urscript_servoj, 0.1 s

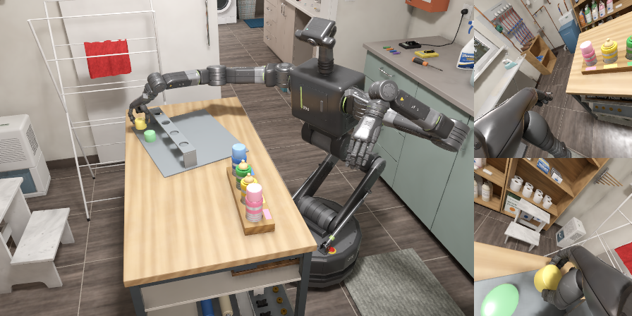R joints 93 52 -73 48 -128 72 -131, 641 -592 71, 0 0 -100, 62 -79 0, 43, tips 15 18 124, 24 77 126, 5 75 125, -10 40 62, -21 40 56. L joints 89 93 -40 129 88 -98 48, 351 395 233, 0 0 -100, -97 -25 0, 96, tips 15 12 123, 21 -106 124, 4 -106 125, -13 -107 122, -28 -104 102. Torso joints 197. Base. Camera 1332 979 950, -52 -65 -55, -77 64 -2
servoj([1.6193, 0.9112, -1.2788, 0.8348, -2.2386, 1.2490, -2.2856]) # right
rq_move(140) # right
set_thumb([0.015, 0.018, 0.124]) # right
set_index([0.024, 0.077, 0.126]) # right
set_middle([0.005, 0.075, 0.125]) # right
set_ring([-0.010, 0.040, 0.062]) # right
set_little([-0.021, 0.040, 0.056]) # right
servoj([1.5594, 1.6203, -0.6909, 2.2505, 1.5380, -1.7091, 0.8385]) # left
rq_move(0) # left
set_thumb([0.015, 0.012, 0.123]) # left
set_index([0.021, -0.106, 0.124]) # left
set_middle([0.004, -0.106, 0.125]) # left
set_ring([-0.013, -0.107, 0.122]) # left
set_little([-0.028, -0.104, 0.102]) # left
set_torso([0.197])
set_base([0.000, 0.000, 0.0000])

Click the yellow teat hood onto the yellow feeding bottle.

servoj([1.7061, 0.9289, -1.2625, 0.9168, -2.2060, 1.3338, -2.3797]) # right
rq_move(179) # right
set_thumb([0.020, 0.066, 0.104]) # right
set_index([0.021, 0.050, 0.119]) # right
set_middle([0.005, 0.050, 0.116]) # right
set_ring([-0.010, 0.040, 0.059]) # right
set_little([-0.021, 0.040, 0.054]) # right
set_base([0.000, 0.000, -0.0003])
